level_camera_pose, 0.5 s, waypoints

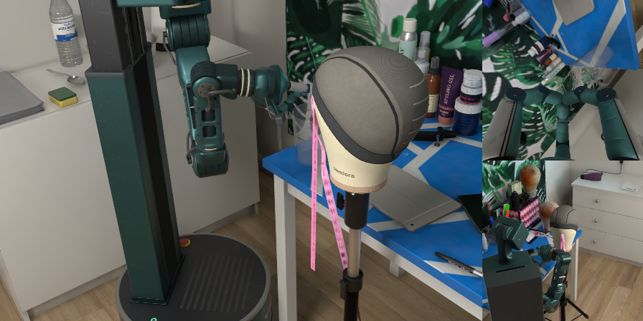R 98 556 1224, 63 49 60, -77 32 55, 2, tips 0 -10 135, 7 4 136, -9 5 136. Camera 833, -3 51 86, 100 6 0
R524639556563549560423532555002t500500500i500500500m500500500

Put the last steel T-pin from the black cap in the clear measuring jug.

R536654590532573560409542498000t500502499i496498497m504498497
